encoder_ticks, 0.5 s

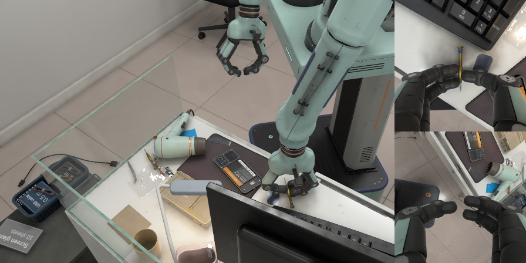R joints -78 49 -28 126 56 13 -13, 348 189 165, 19 28 -94, 97 11 23, 11, tips 0 -18 158, 15 16 160, -15 16 160. L joints 68 32 14 130 -90 20 -159, 276 530 2, 0 -1 -100, 100 3 0, 2, tips 0 13 158, 15 -11 160, -15 -12 160. Torso joints 534. Camera 477 1134 886, 3 -71 -71, -99 7 -11
1156,2602,1726,3487,2690,2193,1901,11,0,-18,158,15,16,160,-15,16,160,2824,2412,2203,3527,1027,2277,233,2,0,13,158,15,-11,160,-15,-12,160,534

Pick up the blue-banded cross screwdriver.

1156,2602,1726,3487,2689,2194,1902,11,0,-18,158,15,17,160,-15,17,160,2823,2414,2202,3526,1025,2276,236,0,0,11,157,15,-11,159,-15,-10,159,534
